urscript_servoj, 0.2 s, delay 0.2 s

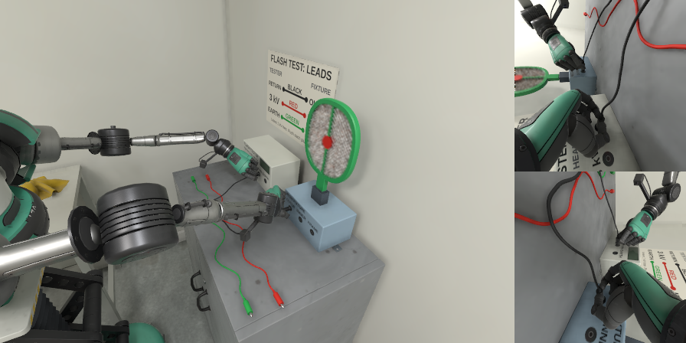R joints 104 9 -144 55 -143 -17 -154, 716 -36 947, 73 1 -68, -1 100 0, 3, tips 19 34 107, 18 58 108, 6 45 62, -10 43 56, -22 42 51. L joints 68 32 -61 52 104 -43 -110, 722 191 947, 72 0 -69, 0 100 0, 3, tips 19 -34 107, 18 -58 108, 6 -45 63, -10 -43 56, -22 -42 51. Torso joints 300. Base. Camera 349 -562 1507, 38 75 -54, 89 -45 0
servoj([1.8170, 0.1617, -2.5180, 0.9545, -2.4949, -0.2926, -2.6874]) # right
rq_move(248) # right
set_thumb([0.019, 0.034, 0.107]) # right
set_index([0.018, 0.058, 0.108]) # right
set_middle([0.006, 0.045, 0.062]) # right
set_ring([-0.010, 0.043, 0.056]) # right
set_little([-0.022, 0.042, 0.051]) # right
servoj([1.1851, 0.5582, -1.0615, 0.9049, 1.8163, -0.7497, -1.9238]) # left
rq_move(248) # left
set_thumb([0.019, -0.034, 0.107]) # left
set_index([0.018, -0.058, 0.108]) # left
set_middle([0.006, -0.045, 0.063]) # left
set_ring([-0.010, -0.043, 0.056]) # left
set_little([-0.022, -0.042, 0.051]) # left
set_torso([0.300])
set_base([0.000, 0.000, 0.0000])

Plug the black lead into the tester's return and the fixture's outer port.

servoj([1.7830, 0.1114, -2.5643, 0.8368, -2.4997, -0.3545, -2.6309]) # right
rq_move(255) # right
set_thumb([0.020, 0.057, 0.091]) # right
set_index([0.023, 0.037, 0.093]) # right
set_little([-0.021, 0.042, 0.051]) # right
servoj([1.2126, 0.4915, -1.0367, 0.7686, 1.8388, -0.7823, -2.0032]) # left
rq_move(255) # left
set_thumb([0.021, -0.057, 0.092]) # left
set_index([0.023, -0.037, 0.093]) # left
set_ring([-0.010, -0.044, 0.056]) # left
set_little([-0.022, -0.042, 0.050]) # left
